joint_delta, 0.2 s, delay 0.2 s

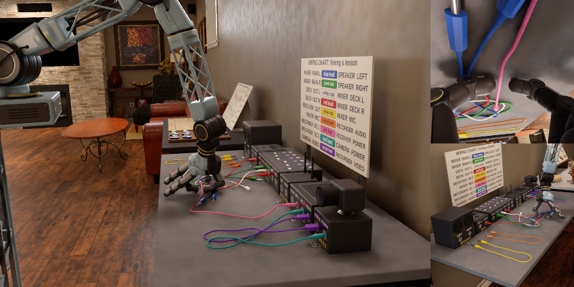R joints 19 60 3 106 -136 -31 -46, 636 -52 8, -3 43 -90, -98 18 12, 17, tips 0 -21 157, 30 123 158, 0 19 160, -30 125 157. Torso joints 642. Camera 284 -1398 469, 29 94 -20, 95 -30 -3

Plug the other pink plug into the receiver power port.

R499502498498499498502490t500504500i500502499m500493500r500500500
